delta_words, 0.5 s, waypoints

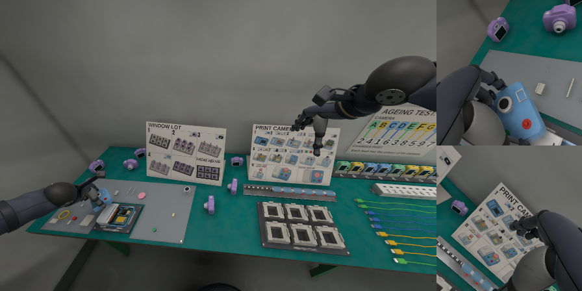R 262 270 347, 0 100 0, -11 0 99, 96, tips 15 -12 123, 21 106 124, 4 106 125, -13 107 122, -28 104 102. L -504 572 327, 8 99 8, 70 0 -71, 51, tips 15 -3 125, 15 -92 126, 7 -45 63, -10 -42 56, -22 -42 51. Base. Camera 657, 0 65 76, 100 0 0

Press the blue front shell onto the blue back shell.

R left 1 L right 82 down 2 near 40 cw 43 tipright 1 close 15t503460495i503542494m500500500r500501501l500500500 B500500500
